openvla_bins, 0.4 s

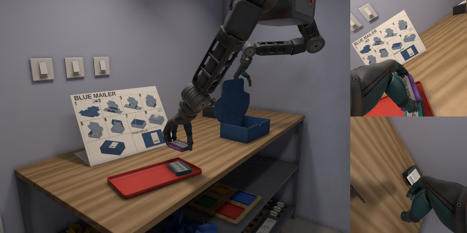R 420 -183 1594, 50 82 29, -74 22 64, 42, tips 15 18 124, 21 75 126, 4 75 125, -12 76 122. L 23 100 983, 7 95 30, 65 18 -73, 75, tips 15 -1 125, 21 -91 125, 4 -91 125, -13 -91 121. Base. Camera 1194, -2 -97 -23

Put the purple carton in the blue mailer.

128 128 128 128 128 128 113 128 128 128 128 128 128 128 128 128 128 128 128 180 108 175 127 122 127 159 127 128 127 128 128 128 128 128 128 129 129 128 128 128 128
